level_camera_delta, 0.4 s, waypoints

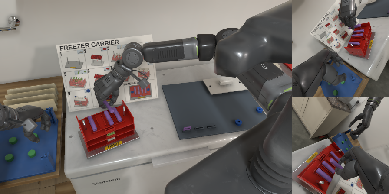R -142 612 597, -11 98 17, -84 0 -54, 4, tips 16 33 124, 16 59 125, 7 45 63, -10 43 56, -22 42 51. L -334 590 448, 0 100 0, -24 0 -97, 31, tips 15 -24 124, 23 -70 125, 6 -70 125, -10 -40 66, -21 -39 60. Base. Camera 782, 0 69 72, 100 0 0

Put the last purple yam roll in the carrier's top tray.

R464547487501512501496t500508498i502491497m500500499r500500499l501500500 L500500500500500500501t500500500i500500500m500500500r500500499l500500500 B500500500
